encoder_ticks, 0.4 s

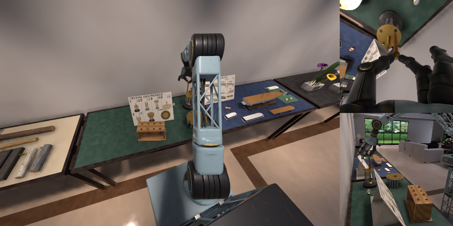R joints 21 42 -1 78 -15 44 -40, 852 -365 349, 21 -29 -94, 87 49 4, 8, tips 0 -17 176, 30 94 177, 0 15 178, -30 94 177. Torso joints 663. Base. Head -22 48. Camera 14 172 963, 62 -25 -74, -38 -93 0
2284,2524,2041,2930,1872,2551,1589,8,0,-17,176,30,94,177,0,15,178,-30,94,177,663,0,0,2048,1797,2594

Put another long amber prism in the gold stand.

2280,2529,2036,2940,1867,2530,1597,0,0,-11,174,30,94,177,0,6,175,-30,94,177,663,0,0,2048,1797,2594
